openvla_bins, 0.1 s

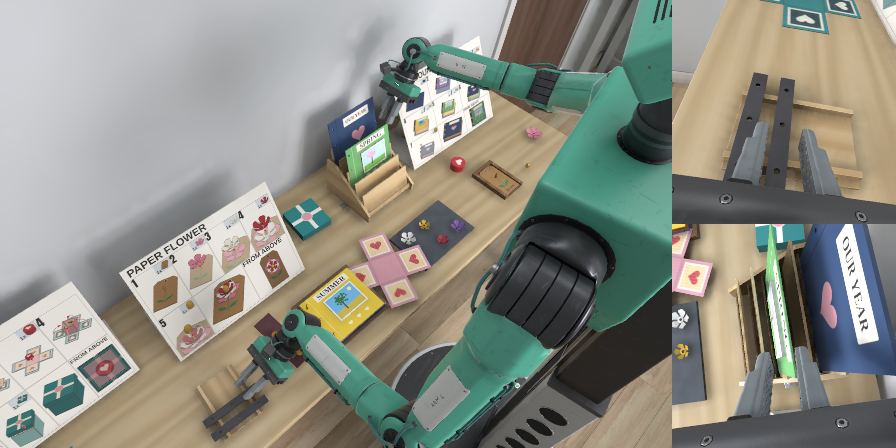R 152 -319 1497, -36 80 48, -68 -58 45, 21. L -219 394 1200, -67 73 11, -63 -64 44, 28. Base. Camera 2068, 1 -59 -81

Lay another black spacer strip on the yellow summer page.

128 128 128 128 128 128 48 125 131 130 128 128 128 65 128 128 128
